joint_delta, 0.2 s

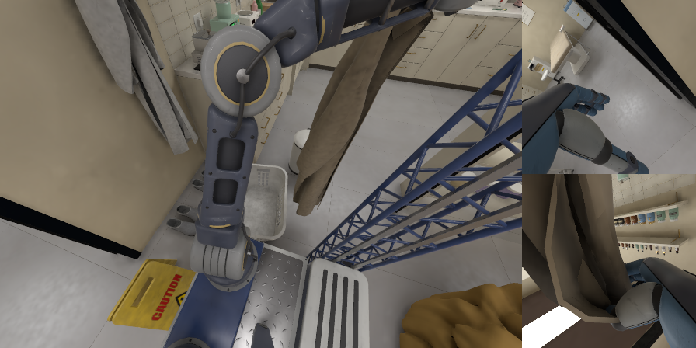R joints 81 26 -74 70 -54 -65 -12, -51 -693 1404, -43 -81 39, 86 -51 -10, 19, tips 13 36 100, 19 67 105, 3 69 104, -10 65 102. L joints 0 4 -2 96 2 43 -3, 687 134 1086, 0 0 -100, -100 0 0, 81, tips 13 10 103, 18 -89 104, 3 -89 105, -11 -90 102. Torso joints 397. Head -71 54. Camera 84 -70 1378, 18 -55 -81, -95 -32 0

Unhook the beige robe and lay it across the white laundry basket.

R510503502479501506518485t501511495i497484497m501492498 L500500499486500513500500 T474 E501499
